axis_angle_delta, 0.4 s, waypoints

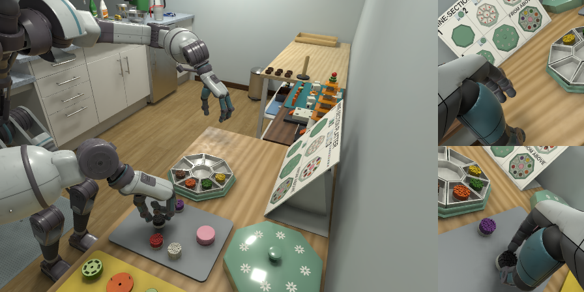R 731 -141 54, 1 1 -100, 87 49 1, 17, tips 21 31 153, 23 82 155, 9 54 87. L 678 357 136, -1 0 -100, -98 17 1, 59, tips 21 -18 153, 33 -98 154, 9 -98 154. Base. Camera 1071 -577 647, -31 78 -55, 92 39 5

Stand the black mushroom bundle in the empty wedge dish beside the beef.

right position: -1.4 5.4 3.9; gripper: 0.2; thumb: 0.0 0.4 -0.1; index: 0.0 -0.4 -0.1; middle: 0.0 0.0 -0.3
left position: 0.0 0.0 0.0; rotation: 0.99 -0.17 0.01 0.1; gripper: 6.0; thumb: 0.0 0.0 0.0; index: 0.0 0.0 0.0; middle: 0.0 0.0 0.0
base: 0.0 0.0 0.0
